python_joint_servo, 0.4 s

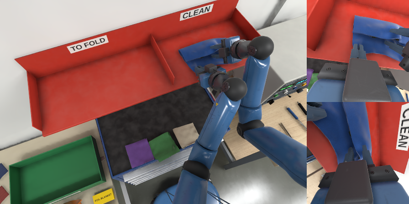R joints 10 35 114 14 -107 -90, 658 -268 367, 68 11 -72, 73 -6 68, 28. L joints -48 39 96 -36 -90 32, 604 -163 354, 81 -1 -58, -1 -100 1, 4. Torso joints 844. Base. Camera 244 177 991, 42 -15 -90, -38 -93 -2
right.servo_j([0.182, 0.612, 1.997, 0.249, -1.864, -1.577])
right.gripper.move(0.028)
left.servo_j([-0.832, 0.674, 1.672, -0.634, -1.578, 0.553])
left.gripper.move(0.004)
torso.move(0.844)
base.move(0.000, 0.000, 0.000)

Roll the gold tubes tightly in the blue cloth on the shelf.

right.servo_j([0.173, 0.608, 1.976, 0.242, -1.838, -1.579])
